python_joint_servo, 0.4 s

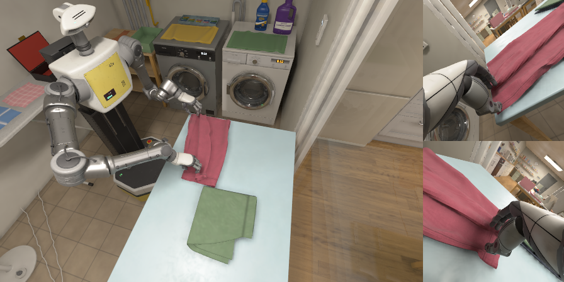R joints 72 54 -86 100 -137 40 -119, 643 -123 41, 11 5 -99, 90 41 12, 43, tips 14 21 134, 25 80 136, 6 81 135, -12 80 131. L joints -8 12 -27 139 -22 -86 34, 450 234 44, 21 4 -98, -96 -19 -21, 43, tips 14 -21 134, 25 -80 135, 6 -80 135, -12 -81 131. Torso joints 695. Base. Camera 1019 -543 986, -30 53 -80, 89 45 -4
right.servo_j([1.264, 0.950, -1.507, 1.744, -2.391, 0.694, -2.075])
right.gripper.move(0.043)
right.move_thumb(0.014, 0.021, 0.134)
right.move_index(0.025, 0.080, 0.136)
right.move_middle(0.006, 0.081, 0.135)
right.move_ring(-0.012, 0.080, 0.131)
left.servo_j([-0.148, 0.217, -0.469, 2.429, -0.384, -1.501, 0.586])
left.gripper.move(0.043)
left.move_thumb(0.014, -0.021, 0.134)
left.move_index(0.025, -0.080, 0.135)
left.move_middle(0.006, -0.080, 0.135)
left.move_ring(-0.012, -0.081, 0.131)
torso.move(0.695)
base.move(0.000, 0.000, 0.000)

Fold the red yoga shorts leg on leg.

right.servo_j([1.282, 0.997, -1.494, 1.844, -2.383, 0.753, -2.051])
right.move_thumb(0.013, 0.021, 0.134)
right.move_index(0.025, 0.080, 0.135)
right.move_middle(0.006, 0.080, 0.135)
left.servo_j([-0.159, 0.175, -0.491, 2.501, -0.425, -1.570, 0.535])
left.move_middle(0.006, -0.081, 0.135)
